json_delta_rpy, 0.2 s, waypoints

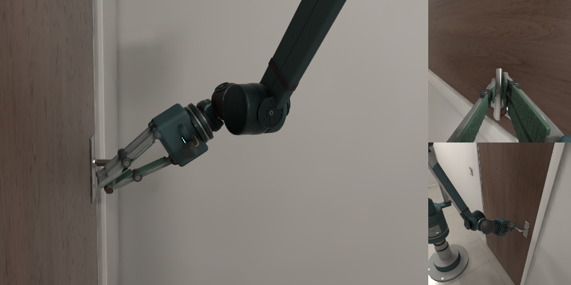R 707 551 1002, -12 83 -54, -25 50 83, 14. Camera -295 436 1300, 97 -10 -21, -9 -100 3

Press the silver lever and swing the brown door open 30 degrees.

{"arm": {"position": {"x": 10.6, "y": 0.7, "z": -23.9}, "rotation": {"roll": 0.4, "pitch": -16.8, "yaw": -0.7}, "grip": 0.00}}
